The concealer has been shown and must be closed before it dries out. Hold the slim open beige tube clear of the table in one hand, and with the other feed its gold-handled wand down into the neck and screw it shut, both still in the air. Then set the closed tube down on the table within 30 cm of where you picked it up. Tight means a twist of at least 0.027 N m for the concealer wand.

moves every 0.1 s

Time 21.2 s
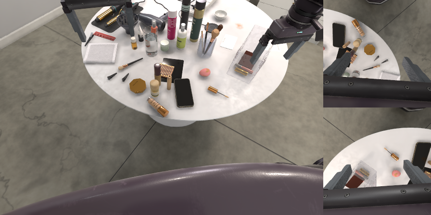C559 R586601350500600500402500482110e607515279 L464572340500600500402500482110e426497272

R499499498 L499499498
hold
Le499507508
R499499499500500500460 L499500499500500500460e496511511
R495504501503497502460 L501505500502504500460e494512510
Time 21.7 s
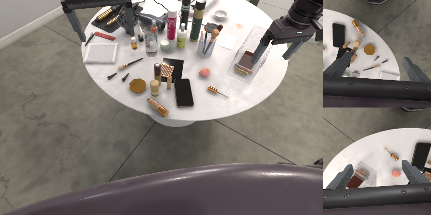C559 R586601350500600500402500482096e607515279 L464572340500600500402500482110e425499274

R488511502507493506460e510509492 L504511501504511500460e493510507
R479520503513488511460 L508519503507520502500
R470529506520483515473 L513527505511528503500
R468530507521483515500 L514528505511528504460
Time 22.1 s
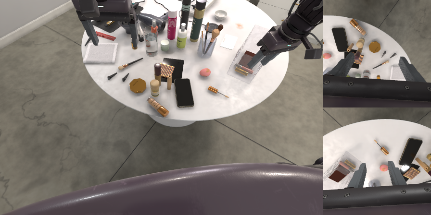C559 R578610352483597518407490463040e617527272 L468580342499599511401497511087e421503276

R473523506518487511500 L511522504509522504460
R478518505516489508500 L507518504507518504462
R480516504515490508500 L505517504506517504500
R479517505516489507500 L507519504507519504500e506501504
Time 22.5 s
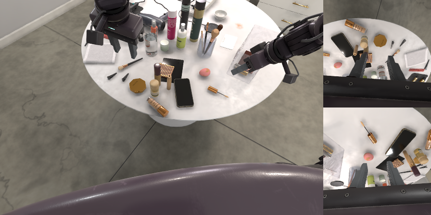C559 R567619356464586536418489444040e625551263 L472589345497597523409488540036e420505278

R479520507518488506500 L510522504508521506500
R481521507519487505500 L511522504509522508500
R486517505517482496500 L513526505509526510500
R492511503514476484500e500491512 L514529506511530513500
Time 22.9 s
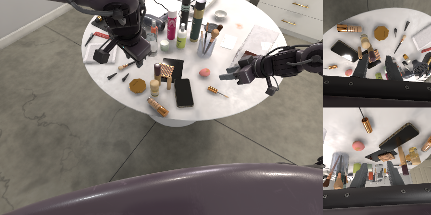C559 R559629359452573548433504426040e623571258 L477600347496593536431471567035e424506280

R497507502512473478500e497497518 L514530508512531515500
R498507501511472477500e493510518 L515529508512531517500
R498507501510471478500 L516527507511530519500
R498507501509469479500 L516526506511529520500e528518515
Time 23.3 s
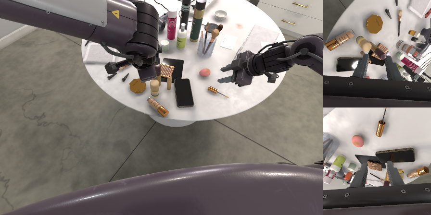C559 R558632361459581542476534409040e621572266 L484614351494584554479446582035e438508284

R498507502509469479500 L516524507512528522500e517530520
R497507503508469480500 L515524507511528523500e512538522
R497507503507468481500 L515522507511526525500e512540519
R498507503507467481500 L515520506511525526500e515540516
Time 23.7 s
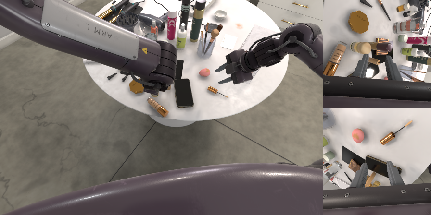C559 R557636362465587534526544414040e616578275 L491624354493573568528436571035e444523293

R499507503506466482500 L516519506511523527500e515543514
R498506503505466483500e488496524 L516517506511522528500e515543511
R498507503504466484500e490487525 L516517506511521530500e517542507
R499506503503465485500e490485524 L515517506511519531500e518542504
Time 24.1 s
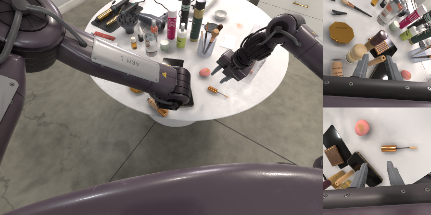C559 R557639364475594525580534450040e611576284 L499633358492555583579453539035e451541298

R499506503502465486500e488486524 L515517505510517531500e518539501
R499506504502465486500e486486523 L515516505510516531500e521535497
R498507503501464487500e484486523 L510510503507511522500e516523497
R499507503500464489500e483487523 L503503500503504508500
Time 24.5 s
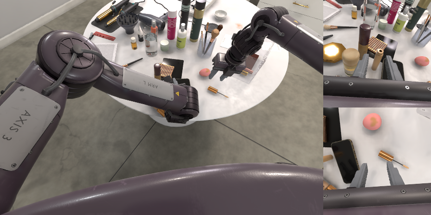C559 R556643366484598515599516502040e606569294 L505640360491539592598488515035e458556297

R500503502499475492500e486491517
R499500500500490496500
L500499498500500500500
hold
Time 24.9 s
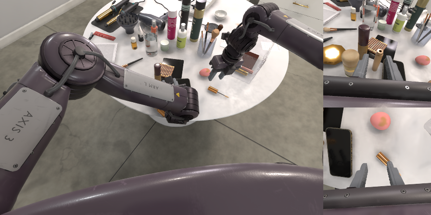C559 R556644367489599512597508524040e603567297 L506640360491539592598489514035e459556297

hold
hold
L498499499
R498499498 L497498498
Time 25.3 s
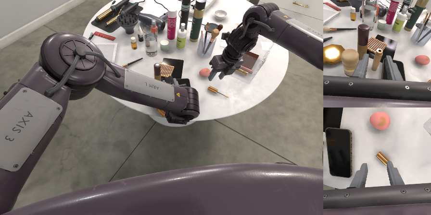C559 R556644367489599512597508524040e603567297 L506640360491539592598489514035e459556297

R498498497
hold
hold
hold
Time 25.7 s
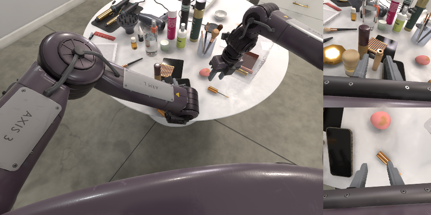C559 R556644367489599512597508524040e603567297 L505640360491539592598489514035e458556297

Le497503501
Le484512503
Le474520503
Le473521501
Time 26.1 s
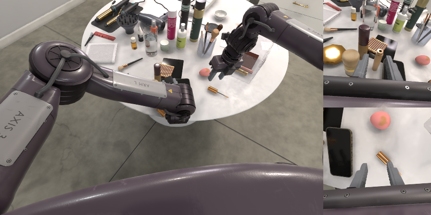C559 R556644367489599512597508524040e603567297 L505640360491539592598489514035e451561298

R499499499 Le475519500
L500499498e477518498
Le480515498
Le483512497
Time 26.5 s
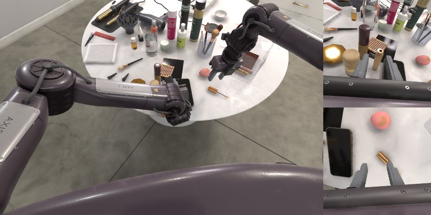C559 R556644367489599512597508524040e603567297 L506640360491539592598489515035e441570297

Le484511498
Le486511497
Le488510496
Le490509496
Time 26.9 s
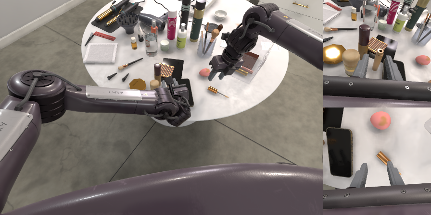C559 R556644367489599512597508524040e603567297 L505640360491539592598489515035e434575295

Le492509496
Le493510496
Le494511495
Le496511495
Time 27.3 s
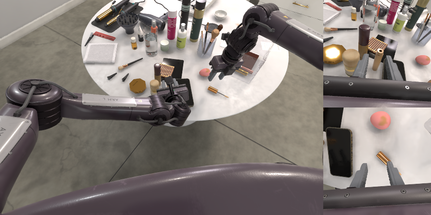C559 R556644367489599512597508524040e603567297 L505640360491539592598489515035e430580293

Le498511495
R500500499500498500500 L499500500e500510496
R500502499500495499500 L499501501501501501500e501505498
R500504499499492498500e494495507 L500503503502501502500
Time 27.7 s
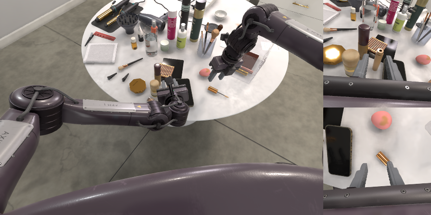C559 R556645367489599511595508529040e603567298 L505641361491538592599490514035e429583292

R501506499499488497500e493494508 L501505505502501503500
R501507499500485496500e492498508 L501508506501502504500
R501509498499483496500 L501510507501502505500
R501509499499483496500 L501511508502502505500
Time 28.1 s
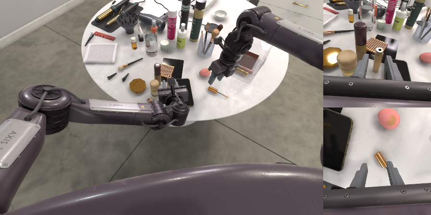C559 R557649367492599507586503550040e600565300 L506645364491536593599496511035e433583292

R502508499499484496500 L501512509502502504500
R501508499498483496500 L500512509501501503500
R501508499498483496500 L500511508
R501508499498484497500 L499511508
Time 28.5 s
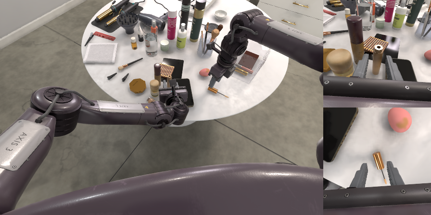C559 R558653367497600503571500571040e596566303 L507651369491534594600500510035e438585292

R501508499498484497500 L499511508
R500511498498486498500 L499509507
R500516499499491499500 L498507505
R501520499500496499500 L499505503
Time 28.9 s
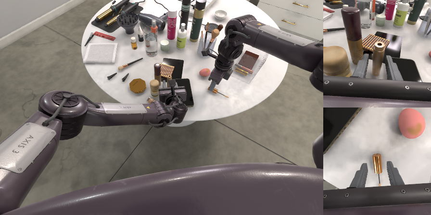C559 R559660367499600500557501582040e593567306 L506655372491534594600500510035e441587291

R500520498 L499503502
R499516498 L499502501
R500509499500500500500 L498501501
R499504499 L499500500
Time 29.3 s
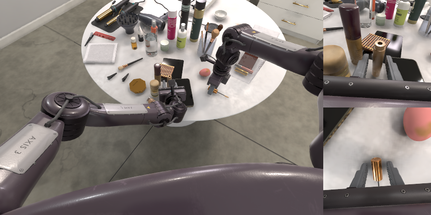C559 R559666367500600500556500583040e591570306 L506656373491534594600500510035e442588290

hold
hold
R500499498500500500494 L499499499500500500494
hold
hold
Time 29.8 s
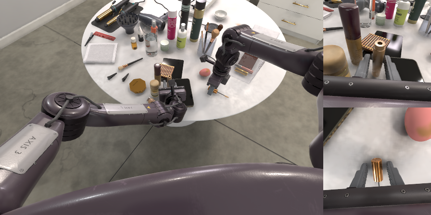C559 R559667367499600500556501583040e591570306 L506656373491534594600500510029e442588290

L499499499500500500494
hold
R499498499500500500494 L499499499500500500494
hold
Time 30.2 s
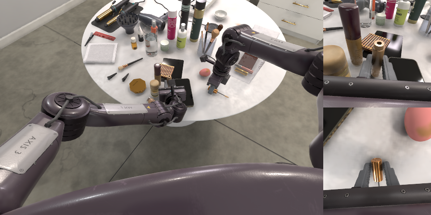C559 R559666367499600499556501583028e591570306 L506656373491534593600500510019e442588290

R499499499501500500494 L499499498500500500494
hold
R500499498500500500494 L500499499
hold
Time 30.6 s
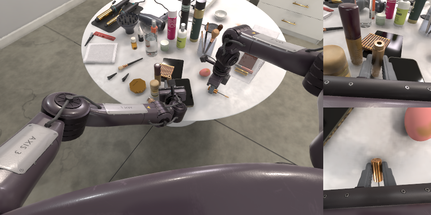C559 R559667367499600500556500583020e591570306 L506656373491534593600500510019e442588290

hold
hold
R499498499500500499494
hold
R499499499500500500500
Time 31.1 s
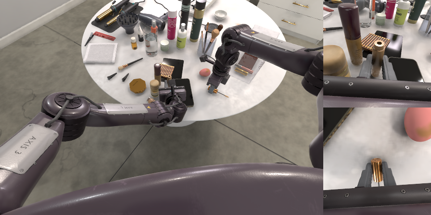C559 R559666367500600500556500583020e591570306 L506656373491534593600500510019e442588290

hold
R500498498 L499498499
R500492498 L499491499
R499484499 L499483499
R498474499 L499473499501501500500
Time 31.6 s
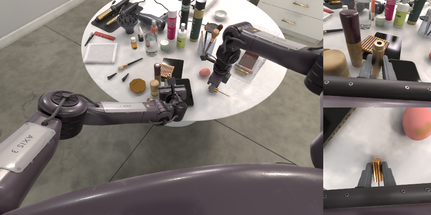C559 R559663367500600500556500583020e592569306 L506653373491535593600500510019e440586291

R496466499501500502500e506484500 L499466499500504499500
R487461499503498511500e516485492 L500467500499513499500
R478458500505495520500e524488483 L501471500499522500500
R472458500507494524500e525492480 L502473500500526500500
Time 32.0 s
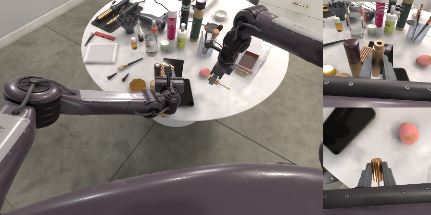C559 R553647368484599504553505585020e600563301 L507639373509535593600500491019e427576294

R470458500509494526500e524497479 L502473499500526500500
R470457501509494527500 L501473498500525500500e470472497
R470457501509495527500 L501475498501524500500
R470456501510495526500 L500481498501519499500
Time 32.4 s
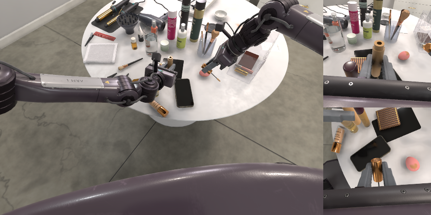C559 R540629369446583514542512590020e610562291 L508628373543535583589500454019e414563293

R471456500511495526500 L499486498501513499500
R472455500511496526500 L500493498501507499500
R472455500512497526500 L500497499
R472455500512497526500 L499499499500500500500
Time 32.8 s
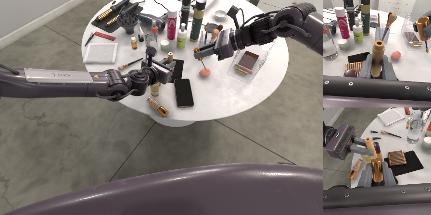C559 R528609369418553521531510594020e616563283 L508625373554534577582500443019e410560292

R473454500512497526500
R473454500513498525500
R474456500512499524500
R473466501509500520500
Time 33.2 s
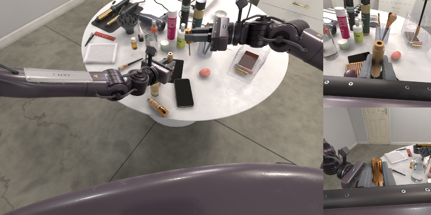C559 R516589370404515524525503597020e616567280 L508625373554534577582500443019e410560292

R472479503507500515500
R473494504504500508500
R478506504
R488510501
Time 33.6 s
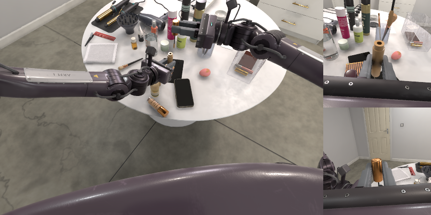C559 R507584371403500524524500597020e612573285 L508625373553534577582500443019e411560292

R496508499
hold
R500501498
hold
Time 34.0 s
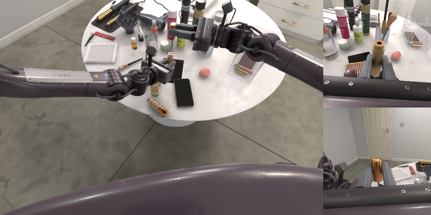C559 R505587372403500525525500597020e611574285 L508625373553534577582500443019e410560292

R499500499
hold
R498501498
R498502498
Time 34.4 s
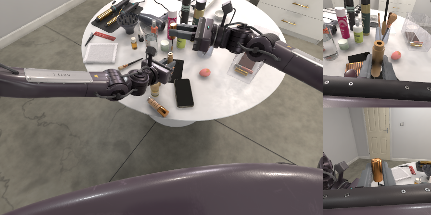C559 R505588372403500525525500597020e611574285 L508625373553534577582500443019e411560292

R497504498
R496506498
R497507498
R499507499
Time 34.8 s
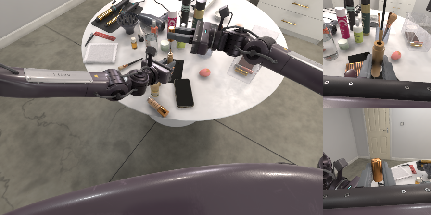C559 R504591371403500525525500597020e611575286 L508625373553534577582500443019e411560292

R499507499
R499509498
R499514498
R499518499
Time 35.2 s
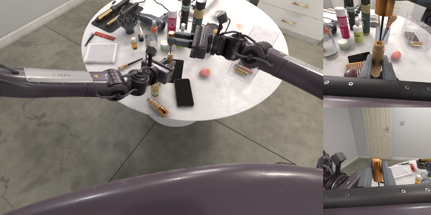C559 R504596371403500525525500597020e610577286 L508625373553534577582500443019e411560292

R499520499
R499518498
R499513498
R500508498
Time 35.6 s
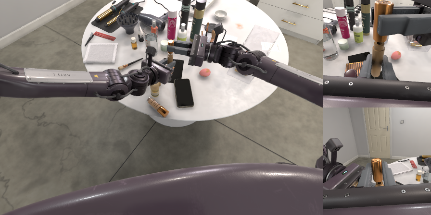C559 R503604371403500525525500597020e608580286 L508625373553534577582500443019e411560292

R500504499
hold
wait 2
R499499498
hold
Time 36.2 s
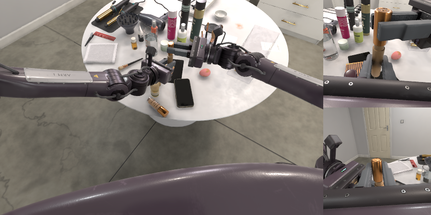C559 R504605371403500525525500597020e608580286 L508625373553534577582500443019e411560292

R499501499
R499503499
R499504498
R499505498500501500500
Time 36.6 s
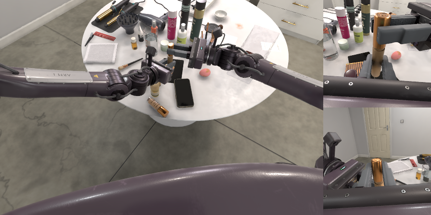C559 R504607371403500525525500597020e608581286 L508625373553534577582500443019e411560292

R499503499500507500500
R499500500500512500500
R500500499500514500500
R500500500500515500500
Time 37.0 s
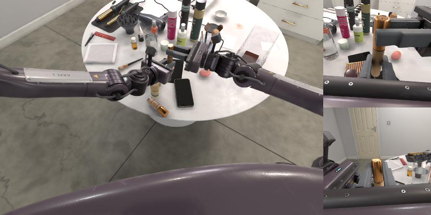C559 R504607372409500542542500591020e610582283 L508625373553534577582500443019e410560292

R500500500500515500500
R500500500500514500500
R499500500499508500500
hold
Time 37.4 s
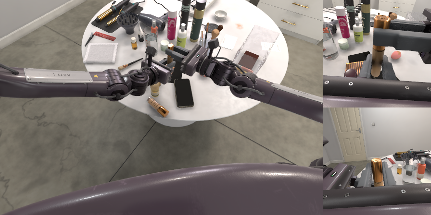C559 R504607372417500556556500583020e611583280 L508625373553534577582500443019e411560292

hold
R499500499500500500500
hold
R499500498500500500516
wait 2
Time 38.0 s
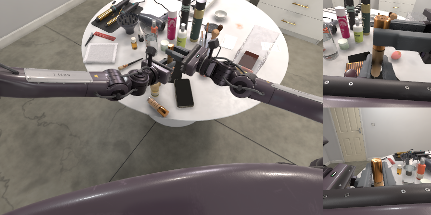C559 R504607372417499556556500583020e611583280 L508625373553534577582500443019e411560292

hold
hold
hold
R499498499499500499500
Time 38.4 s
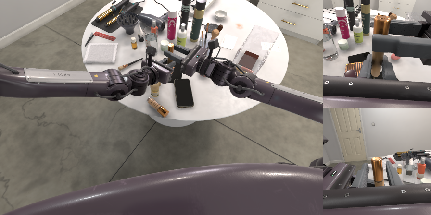C559 R504608372417500556556500583036e611583280 L508624373553534577582500443019e411560292

R499498499497500496500
R499499499494500491500
R499499499489500484500
R500500499486500478500
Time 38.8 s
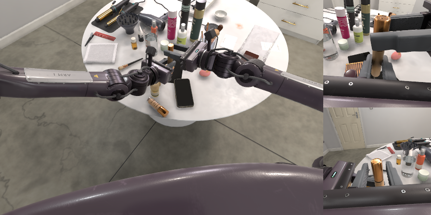C559 R504608372419522555556500583036e613578281 L508625373553534577582500443019e410560292

R500500498484500476500
R501501498483500475500
R501501498483500475500e477485536
R501501498483500474500
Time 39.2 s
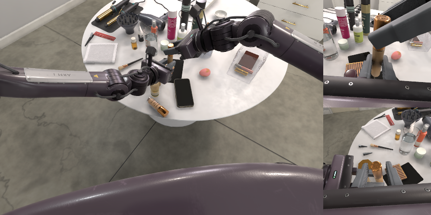C559 R504608372436562544557500582036e608570291 L508624373553534577582500443019e410560292

R501501497482500474500
R501500497482500474500
R501500496482499474500e448463540
R501500495483498475500e443451534 Le501501500
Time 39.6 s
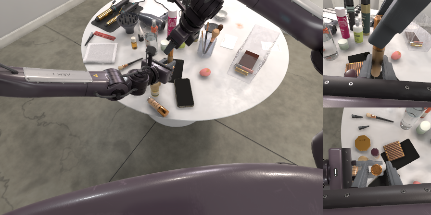C559 R505608372465591523556500583036e589559309 L508624373553534577582500443019e411559292

R501499496486494476500e441447525
R500498496490487478500e443444514
R502497498496472483500e455449503
R502497499501458489500e467455496
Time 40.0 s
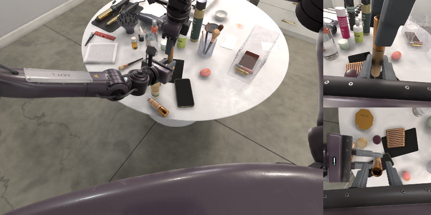C559 R506608371489599507535497594036e568535315 L508624373553534577582500443019e411560292

R502499499502453492500e473466494
R503499499501452493500
R501500498499453494500
R500501498498456495500
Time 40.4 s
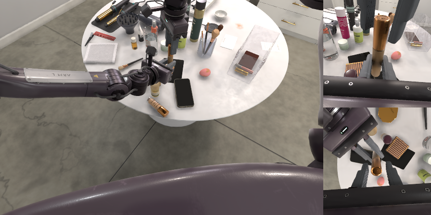C559 R506608371497600502455497589036e558524314 L508624373553534577582500443019e411560292

R500500499499465496500
R500500498499476498497
R501499497500488499500
R501499498
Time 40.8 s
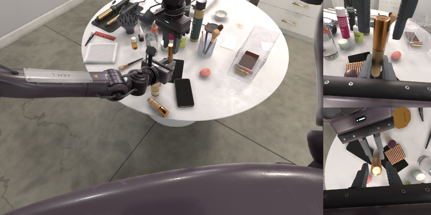C559 R506608371500600500430500572036e554522313 L508624373553534577582500443019e411560292

R500500499500500500500
R500500499
R500500498500500500497
hold
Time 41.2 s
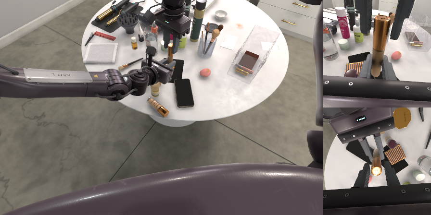C559 R506608371500600500430500572030e553522313 L508624373553534577582500443019e411560292

R500499498500500500497
hold
R500499498500500500497
hold
